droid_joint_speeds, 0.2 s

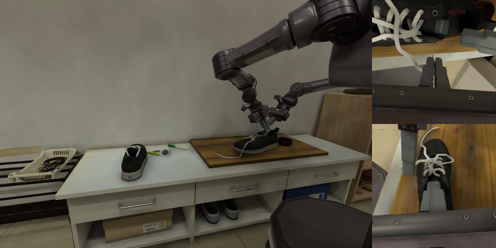R joints 60 30 -82 72 -52 24 -154, 497 5 556, -15 75 -64, 98 19 0, 0. L joints 63 37 -84 87 -63 8 -36, 444 47 552, -18 -51 -84, 19 -86 48, 2. Torso joints 471. Base. Camera -331 704 808, 94 -25 -25, -25 -97 2

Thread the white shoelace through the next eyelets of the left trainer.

[0.00, 0.00, 0.00, 0.00, 0.00, 0.00, 0.00, 1.00, 0.10, -0.24, -0.09, -0.56, -0.25, 0.54, -0.42, 0.96, 0.000, 0.000, 0.000, 0.00]
